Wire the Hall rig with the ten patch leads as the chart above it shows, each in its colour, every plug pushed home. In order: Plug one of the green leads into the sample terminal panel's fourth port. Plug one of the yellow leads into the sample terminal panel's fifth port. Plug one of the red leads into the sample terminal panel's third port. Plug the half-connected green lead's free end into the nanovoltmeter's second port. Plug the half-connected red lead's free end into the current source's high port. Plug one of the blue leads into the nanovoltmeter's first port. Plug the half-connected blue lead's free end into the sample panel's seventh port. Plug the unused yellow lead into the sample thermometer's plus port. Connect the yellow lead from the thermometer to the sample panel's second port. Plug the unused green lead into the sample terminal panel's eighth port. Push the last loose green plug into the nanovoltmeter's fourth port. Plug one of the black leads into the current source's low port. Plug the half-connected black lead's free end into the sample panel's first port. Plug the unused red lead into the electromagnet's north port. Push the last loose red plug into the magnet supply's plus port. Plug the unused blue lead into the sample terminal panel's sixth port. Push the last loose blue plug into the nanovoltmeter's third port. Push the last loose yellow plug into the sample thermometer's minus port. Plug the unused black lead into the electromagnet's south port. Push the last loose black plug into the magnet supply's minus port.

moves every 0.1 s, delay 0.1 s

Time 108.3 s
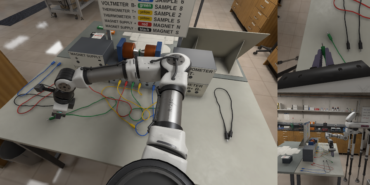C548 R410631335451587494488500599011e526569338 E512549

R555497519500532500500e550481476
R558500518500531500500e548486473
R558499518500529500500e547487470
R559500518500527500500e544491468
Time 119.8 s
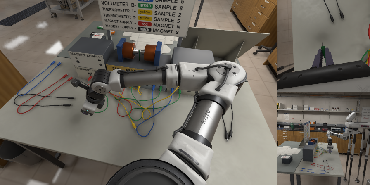C548 R441629339450586508516500599011e556566322 E512549

R552474508500518499500e539482455
R550469511499517499500e535482454
R549466513499517500500e529483454
R549467514500517500500e526485453
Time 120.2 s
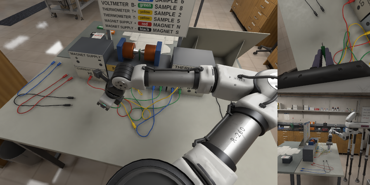C548 R462618342454587520540500592011e572559304 E512549

R551472510500517500500e524490451
R554478505500517500500e522493447
R555484501500518500500e519494445
R556489498500519499500e516496444
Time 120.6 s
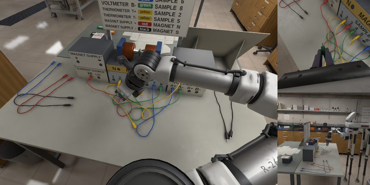C548 R483607345460586530561500579011e582554284 E512549

R557493495500520499500e514498441
R560496492500520500500e510502438
R561499491500520500500e507505438
R561502491499519500500e503506442
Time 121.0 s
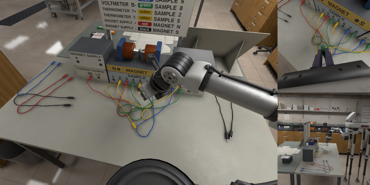C548 R506605343470586540580500560011e588553260 E512549

R561505493499519500500e499506448
R560507495500520500500e496505455
R558512499500520499500e496505465
R556516503500520499500e496504476
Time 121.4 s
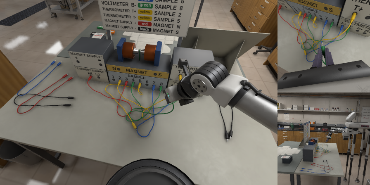C548 R531607340481587547593501536011e588557238 E512549

R554523508500519499500e498505486
R552527513500519499500
R547533519500519500500
R542537524500518500500
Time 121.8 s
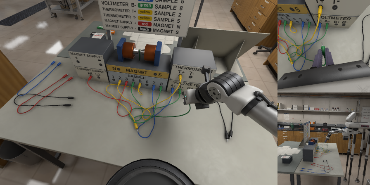C548 R552616344495587549599500510011e588559231 E512549

R539540527500518499500e507515526
R536539527500517499500e506516529
R530535528500514499500e506519529
R522529529500510499500e505518528
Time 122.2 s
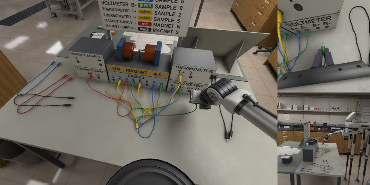C548 R568632355507587549599501486011e590565240 E512549

R513520525e503513525
R506512519501502500500e501507518
R502505511e500503511
Re500502504
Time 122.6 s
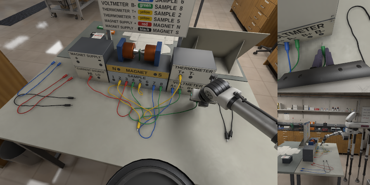C548 R573640363510587548598500479011e592571249 E512549

hold
hold
hold
hold
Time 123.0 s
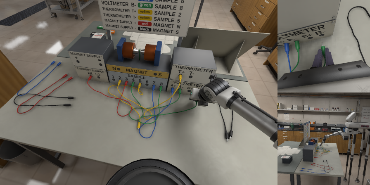C548 R573639364510587549598500479011e592571250 E512549

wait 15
R504498505
R506497510500500499500
R506498512
R503500511
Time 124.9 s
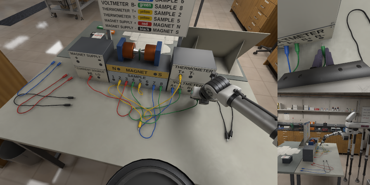C548 R574639367511587549598500479011e592571252 E512549

R502500509
R502500509
R502500509
R502500510
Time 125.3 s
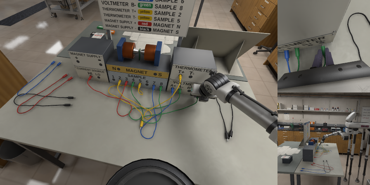C548 R575639370510587548598500479012e592572255 E512549

R503500512
R504500514
R504500513
hold
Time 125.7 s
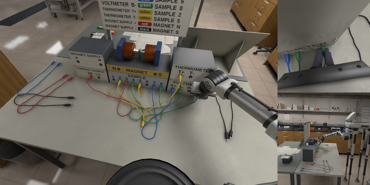C548 R576639373510588547598500479012e591573259 E512549

R502500504
R501500500
R500500498
R500500498501500500511e500499498
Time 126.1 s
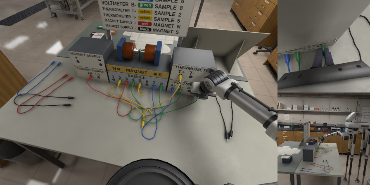C548 R576639373510587548598500479011e591573259 E512549

R500500499e500496499
hold
hold
hold
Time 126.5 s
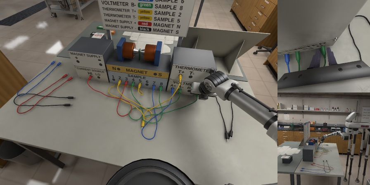C548 R576639373510587549598500479022e591572258 E512549

hold
hold
hold
hold
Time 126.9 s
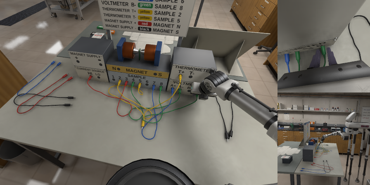C548 R576639373510587549598500479022e591572258 E512549

R499486493
R497472485
R495457477
R495453475e497472473
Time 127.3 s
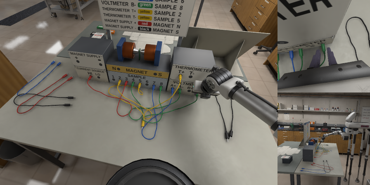C548 R575632369511587549598500479022e591569255 E512549

R495452476e495469474
R495457478500500500500
R496467483
R498477488
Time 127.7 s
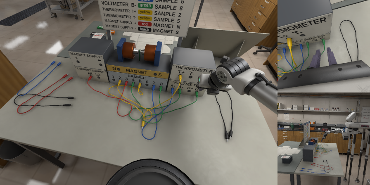C548 R573614359511587549598500479022e590559245 E512549

R499488494
hold
hold
hold
hold
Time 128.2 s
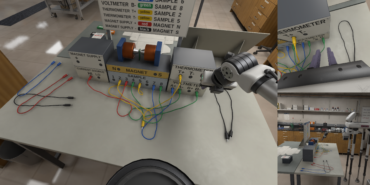C548 R572609357511587549598500479022e589556241 E512549

B499503500
B499507500
R499500500 B499511500
B499514500
B499518500
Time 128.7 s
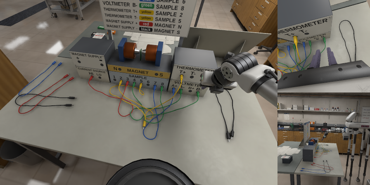C548 R572609357510587549598500479022e589556241 E512549

B498521500
B498525500
B497528500
B497531500
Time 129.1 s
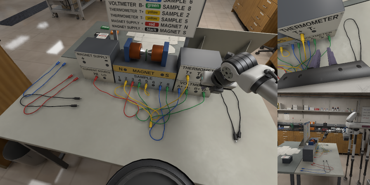C548 R572609357510587549598500479022e589556241 E512549

B497533501
B497536501
B497538500
B497541500
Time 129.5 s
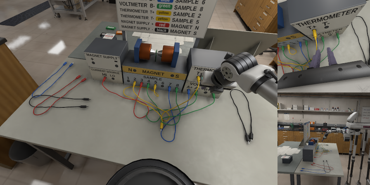C548 R572609357510587549598500479022e589556241 E512549

B496542500
B496544501
B496546500
B496547500
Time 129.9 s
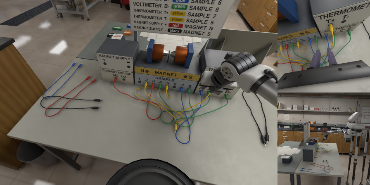C548 R572609357510587549598500479022e589556241 E512549

B496548500
B496548501
B496549501
B496549500
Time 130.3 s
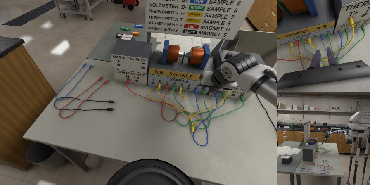C548 R572609357510587549598500479022e589556241 E512549

B496549500
B496548500
B496547501
B496545500
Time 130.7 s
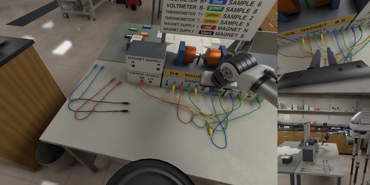C548 R572609357511587549598500479022e589556241 E512549

B496544500
B496543500
B496541501
B497539500
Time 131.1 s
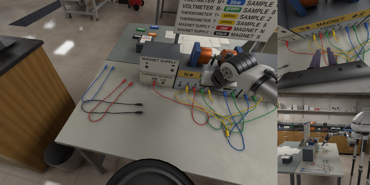C548 R572609357511587549598500479022e589556241 E512549

B497536500
B497534500
B497531501
B498528500
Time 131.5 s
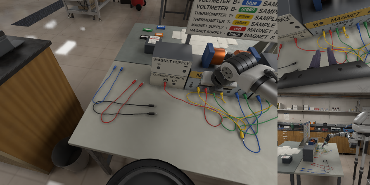C548 R572609357511587549598500479022e589556241 E512549

B498525500
B498521500
B498518500
B499514500
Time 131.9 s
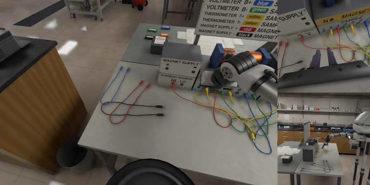C548 R572609357511587549598500479022e589556241 E512549

B499511500
B499507500
hold
hold
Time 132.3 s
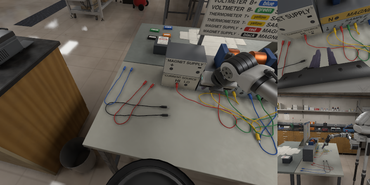C548 R572609357511587549598500479022e589556241 E512549

hold
hold
hold
R490505501500509500500
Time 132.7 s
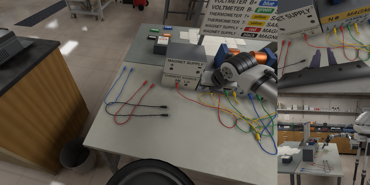C548 R572609357510587549598500479022e589556241 E512549

R480512502500519500500
R470517503500528500500
R467520503501533500500e496486549
R464521503501535500500e494489558
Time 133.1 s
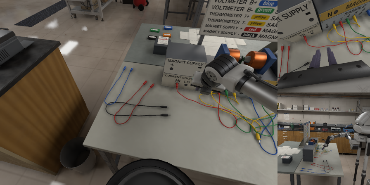C548 R566613358521587545591500458022e589554249 E512549

R463521503501535500500e490494565
R463521502500535500500
R463520502500535500500
R462521501500535500500e478512567
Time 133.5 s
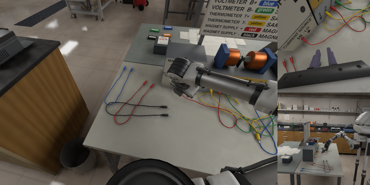C548 R551622359540587531561500421022e585551274 E512549

R462521501501535500500e473515564
R464520501501533500500e474519555
R467518501500529500500e476519545
R474514500500523500500e478507533
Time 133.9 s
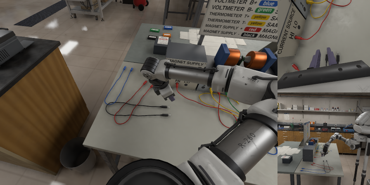C548 R536630359549586509518500402022e575557299 E512549

R481509500500516500500e481494522
R491504500501509500500e488490511
R497502500e497497503
hold
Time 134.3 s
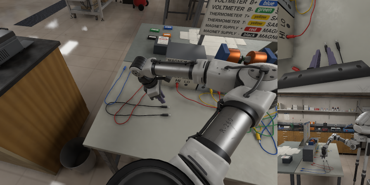C548 R528634359550586497493500400022e568557309 E512549

hold
hold
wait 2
R501510496499499500500
R502520493
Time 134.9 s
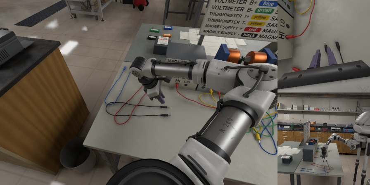C548 R528635359550586497493500400022e568558309 E512549

R504526494500499501500
R505524497e503510499
R504518499
R501512500
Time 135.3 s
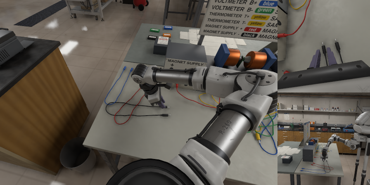C548 R530644357550587497494500400022e569563309 E512549

R500506500
hold
hold
R500500500500500500478
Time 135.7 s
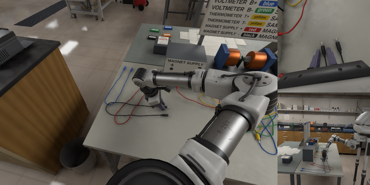C548 R530647357549587497494500400022e569564309 E512549

hold
hold
hold
hold
hold
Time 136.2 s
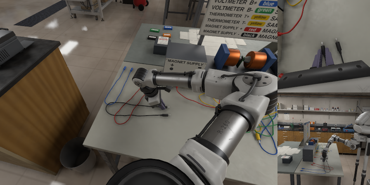C548 R530647357549587497494500400012e569564309 E512549

hold
hold
R498490502500491499500
R497479503500482499500
R500469505500473500500
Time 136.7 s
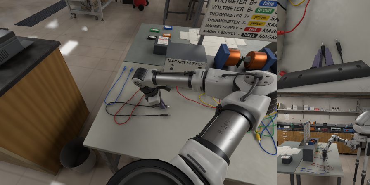C548 R529645357550586501502500400012e569563309 E512549

R507467507499469500500e511470474
R519472510499467500500e516472464
R529480513500467500500e520479456
R534488513500467500500e524488450
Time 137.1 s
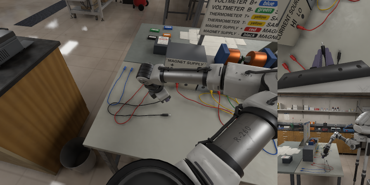C548 R534633361545587521543499410012e574552299 E512549

R534495513500467500500e526504449
R532499513500466499500e526518450
R532502513500466500500e521518452
R533508512500467500500e515513457
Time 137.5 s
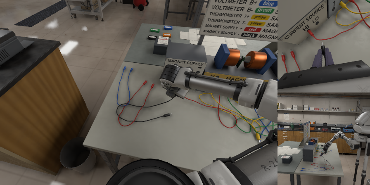C548 R547631366531586540579500439012e584553279 E512549

R533513513500469500500e511511465
R527517516501475500500e507514481
R519518520501482500500e503514498
R511515519500491499500
